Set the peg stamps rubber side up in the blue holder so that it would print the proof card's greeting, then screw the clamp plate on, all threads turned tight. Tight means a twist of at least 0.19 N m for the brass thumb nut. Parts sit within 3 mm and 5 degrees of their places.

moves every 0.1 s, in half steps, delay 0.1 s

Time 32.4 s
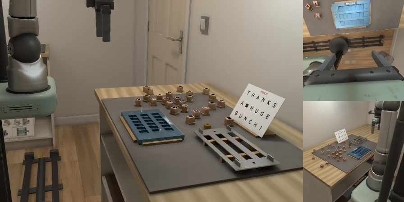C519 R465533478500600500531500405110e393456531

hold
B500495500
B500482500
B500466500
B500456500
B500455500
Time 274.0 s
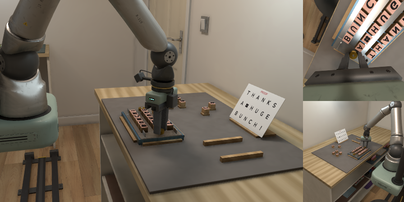C519 R509599465499600500553500585026e450475446

R503500501500594500500
R501500502500594500500
R501500502499592498500
R502500499500592500500
R502498499500586500500
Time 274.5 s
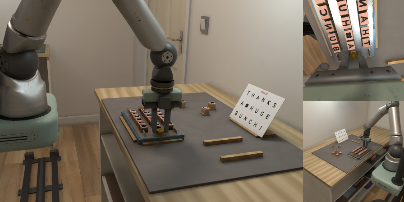C519 R509599465500600500599500512025e451472454

R500498500500554500500
hold
R500500500500504500500
hold
hold
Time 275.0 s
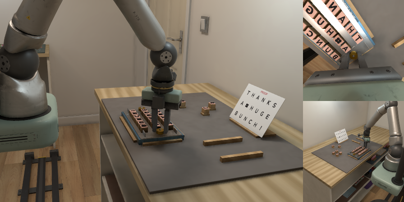C519 R509599465500600501596500471024e451471458

R500500500500462500510
R500500500500422500507
R500500500500410500500
R500500500500410500500
R500500500500408500500
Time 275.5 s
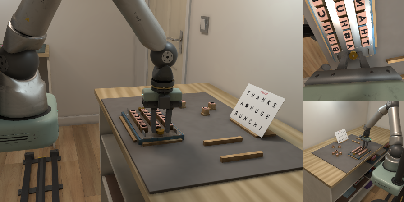C519 R509599465500600500597500525031e451472454

R500500500500408500500
R500500500500410500500
R500500500500422500495
R500500500500486500500
R500500500500554500474
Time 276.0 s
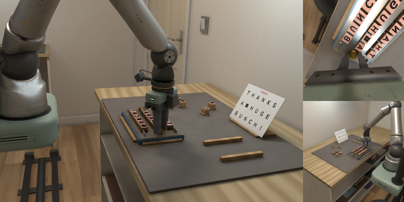C519 R509599465499600500553500585026e450475446

R501500502500586500500
R501500502499594498500
R501500502500592500500
R502500499500592500500
R502500499500594500500
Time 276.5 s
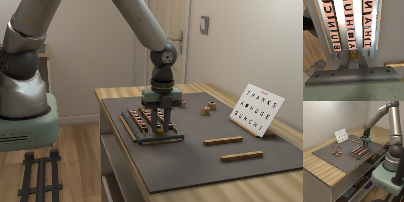C519 R509599465499600500598500521025e451472453

R501500502500586500500
R500498500500554500500
hold
hold
R499498498500502500500
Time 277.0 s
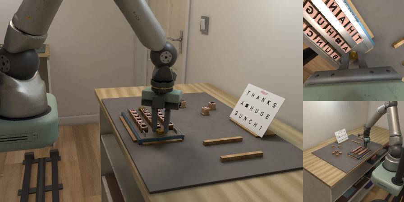C519 R509599465500600501596500472024e451471459

R499498498500496500510e499500492
R499500498500462500507e498502482
R500500500500426500500
R501500502500410500500
R500500500500410500500
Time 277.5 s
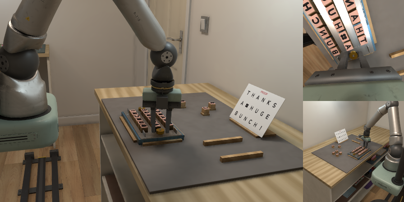C519 R509599465500600501600500508031e451472455

R499500498500410500500
R500500500500408500500
R500500500500408500500
R500500500500422500495
R500500500500486500500
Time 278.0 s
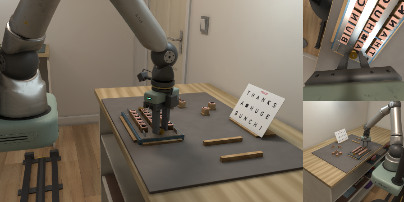C519 R509599465499600500559500581031e450474447

R500500500500554500473
R501500502500586500500
R501500502499592498500
R501500502500594500500
R501500502500594500500
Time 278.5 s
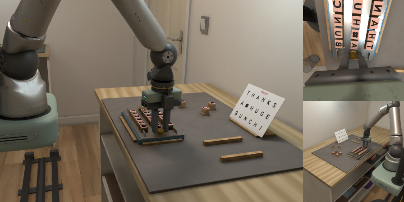C519 R509599465500600500593500537025e450473451

R502500499500592500500
R500500500500586500500
R502500499500554500500
hold
hold
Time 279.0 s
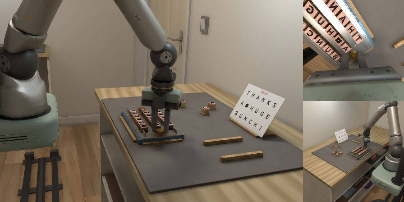C519 R509599465500600501596500471024e451471458

R500500500500462500510
R500500500500424500507
R499500498500410500500e496508463
R500500500500408500500
R500500500500408500500
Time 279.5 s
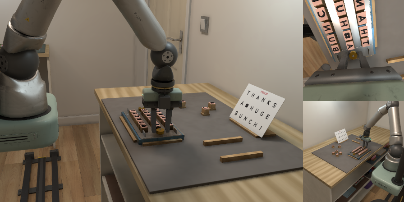C519 R509599465500600500599500516031e451472454

R500500500500410500500
R499500498500410500500
R500500500500420500495
R500500500500486500500
R500500500500556500474
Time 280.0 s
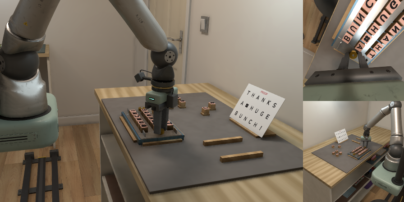C519 R509599465499600500553500585026e450475445

R501500502500586500500
R501500502500592500500
R501500502500592500500
R501500502499594498500
R500500500499594498500
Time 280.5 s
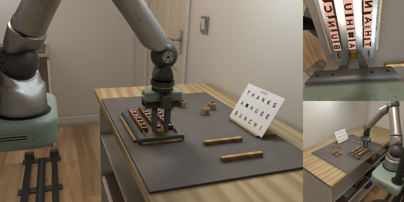C519 R509599465499600500598500521025e451473452

R500500500500586500500
R500500500500554500500
hold
hold
hold
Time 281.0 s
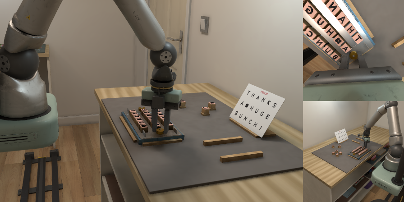C519 R509599465500600500596500471024e451471458

R499500498500500500510
R499500498500500500507
hold
hold
R500500500500476500500
R500500500500434500500
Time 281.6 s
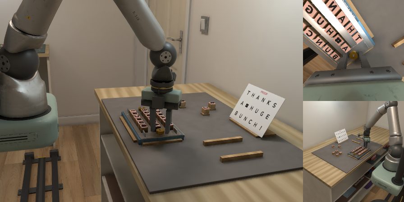C519 R509599465500600500596500471034e451471458

R500500500501404502500
R500500500500394500500
R500500500500392500500
R500500500500392500500
R502500499500418500500
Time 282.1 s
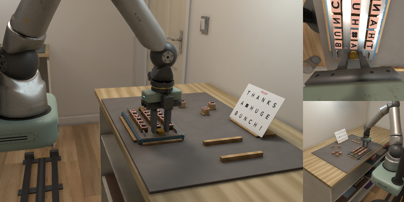C519 R509599465500600500585500552031e450473450

R500500500500462500500
hold
hold
R500500500500500500469
hold
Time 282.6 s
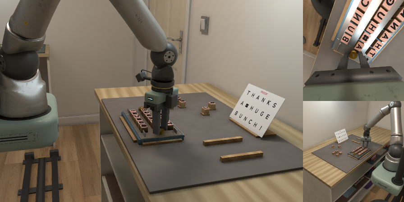C519 R509599465500600500560500580031e450474447

hold
hold
R501500502500524500500
R501500502500566500500
R501500502500598500500
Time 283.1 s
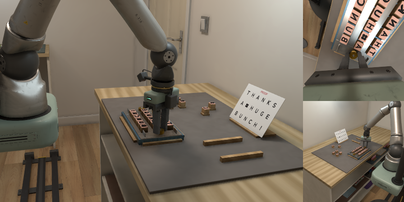C519 R509599465500600500571500571024e450474447

R501500502500608500500
R502500499500610500500
R502500499500608500500
R500498500500584500500
R500498500500540500500
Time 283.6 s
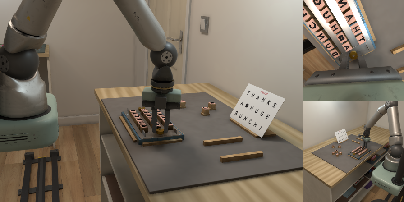C519 R509599465500600501598500481024e451472457

hold
hold
R500500500500500500510
R500500500500500500509
hold
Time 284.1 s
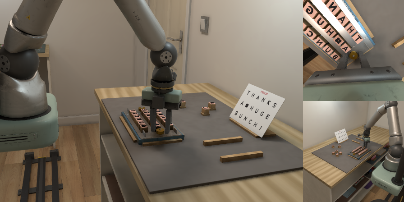C519 R509599465500600501596500471034e451471459

hold
R500496500
R500486500
R500470500
R501444504
R503420514
